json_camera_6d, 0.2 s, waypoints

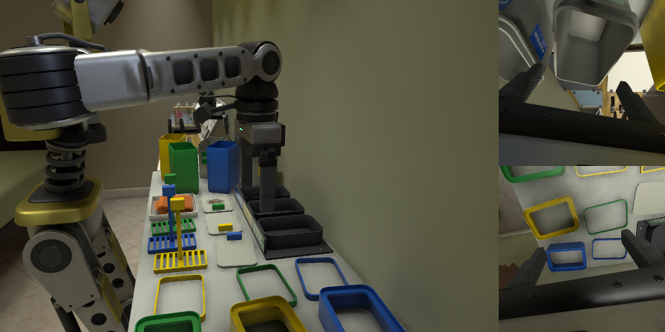R 11 43 602, 0 96 27, -26 -26 93, 110. L -151 -148 1487, 9 72 68, -98 -6 19, 110. Base. Camera 457, 0 -96 -27
{"right": {"position": [0.011, 0.043, 0.602], "rotation": [-0.965, 0.071, -0.254, -0.263, -0.264, 0.928], "gripper": 0.110}, "left": {"position": [-0.151, -0.148, 1.487], "rotation": [-0.174, 0.687, -0.705, -0.981, -0.057, 0.186], "gripper": 0.110}, "base": [0.000, 0.000, 0.000]}

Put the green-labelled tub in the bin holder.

{"right": {"position": [0.011, 0.042, 0.602], "rotation": [-0.965, 0.071, -0.254, -0.263, -0.263, 0.928], "gripper": 0.110}, "left": {"position": [-0.153, -0.133, 1.491], "rotation": [-0.174, 0.687, -0.705, -0.981, -0.057, 0.186], "gripper": 0.110}, "base": [0.000, 0.000, 0.000]}
